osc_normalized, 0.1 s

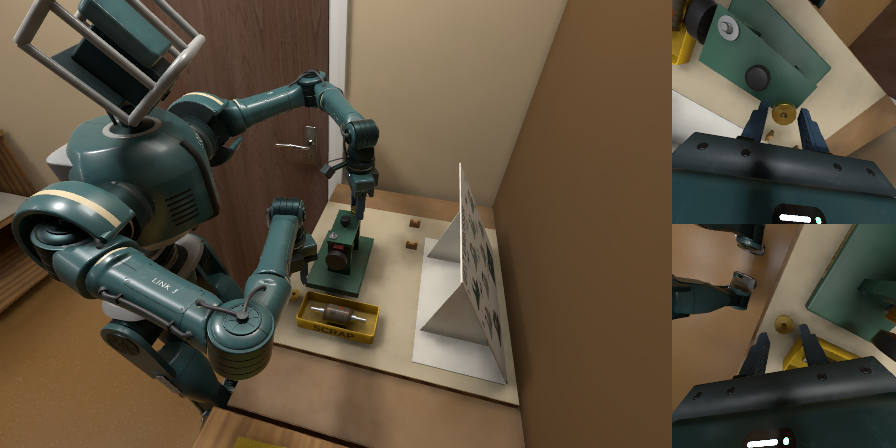R 324 -12 72, -1 0 -100, 83 56 -1, 42. L 451 175 171, 0 0 -100, -35 94 0, 41. Base. Camera 512 -564 715, -12 77 -63, 99 17 2

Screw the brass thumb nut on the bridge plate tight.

[0.000, 0.000, 0.000, 0.000, 0.000, 0.000, 0.23, 0.000, 0.000, 0.000, 0.002, -0.001, 0.347, 0.25, 0.000, 0.000, 0.000]
